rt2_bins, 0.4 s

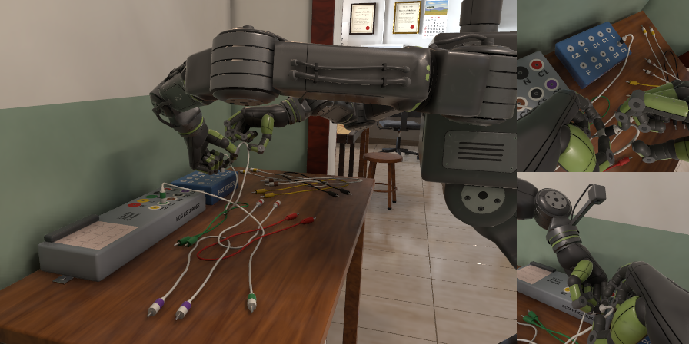R 479 -8 161, 27 58 -77, 92 7 37, 16, tips 17 25 106, 17 69 108, 6 43 74, -10 41 66, -22 39 60. L 485 4 128, -74 -43 -52, -68 46 57, 1, tips 18 -35 106, 19 -57 107, 7 -45 63, -10 -42 56, -22 -41 51. Base. Camera 133 888 333, 31 -92 -23, -95 -32 1

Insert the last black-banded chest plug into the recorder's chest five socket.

0 139 132 115 125 131 130 224 128 129 128 129 125 128 128 128 128 128 128 128 128 128 128 128 128 128 128 128 128 255 128 128 128 128 128 128 128 128 128 128 128 128 128 128 128 128 128 128
